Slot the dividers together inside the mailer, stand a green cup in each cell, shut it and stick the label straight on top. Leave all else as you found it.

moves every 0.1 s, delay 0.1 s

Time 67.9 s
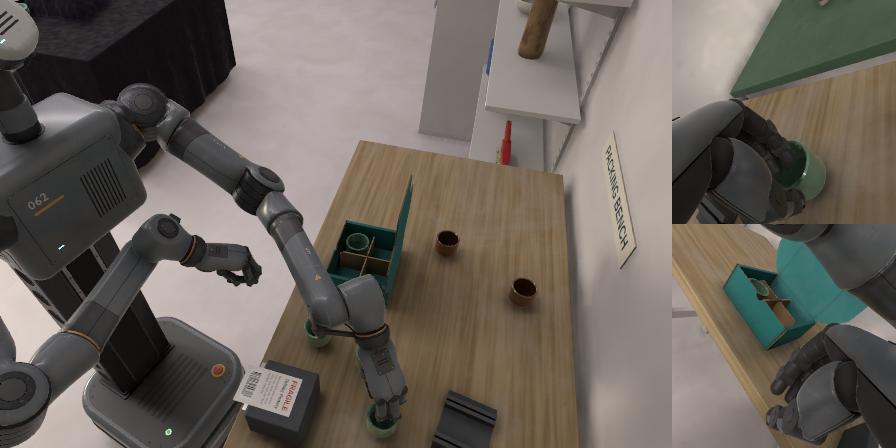C546 R447707406515599500597486517012t516533624i525561625m506561624r487540566e387658315 L518718340502600495461505592024t517474624i525433625m506433625r487460567e457671438

L509481506
L509487507
L508491505
hold
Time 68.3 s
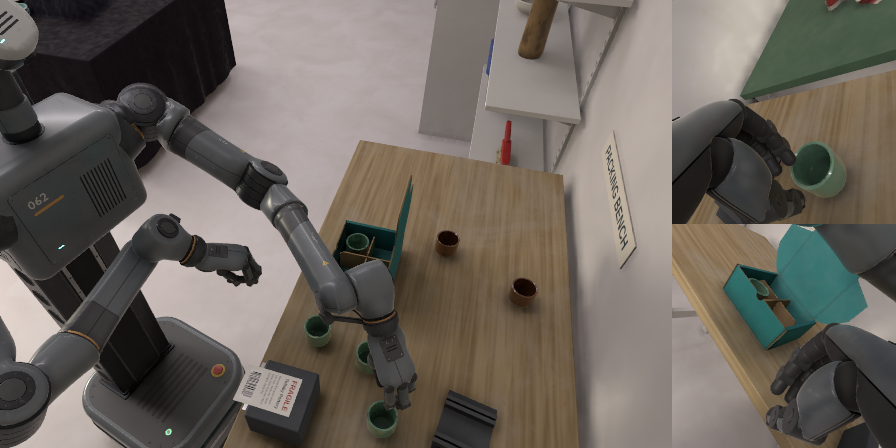C546 R447707406515599500597486517012t516533624i525561625m506561624r487540566e387658315 L522712343502600495461505592024t517474624i525433625m506433625r487460567e460668439

L501499501
hold
hold
L497503498
L494507496
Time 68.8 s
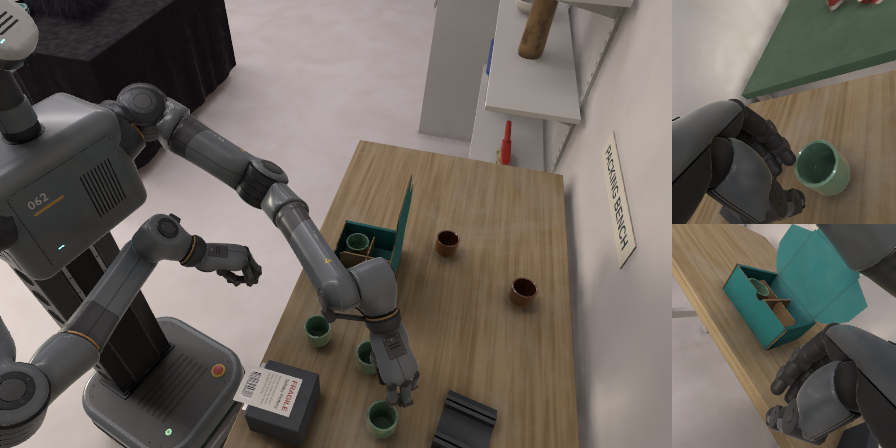C546 R447707406515599500597486517012t516533624i525561625m506561624r487540566e387658315 L522711343502600495461505592024t517474624i525433625m506433625r487460567e460667439

L491513494
L489517494
L491519495
L495518497
